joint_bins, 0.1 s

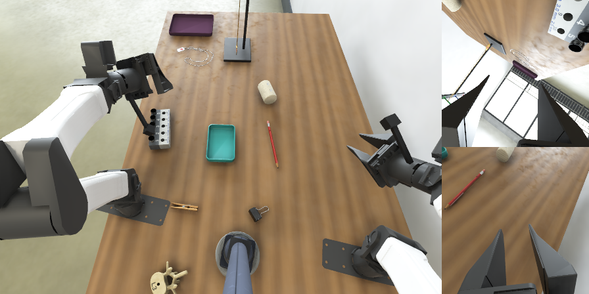R joints -17 -43 154 30 54 113, 310 -236 930, 65 42 -63, 73 -56 39, 40. L joints -18 -32 145 10 64 12, 365 310 933, 86 -19 -48, -3 91 -41, 75. Camera -93 16 1431, 52 13 -84, 24 -97 0

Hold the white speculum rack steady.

152 136 120 128 145 121 136 129 137 118 140 132 125 255
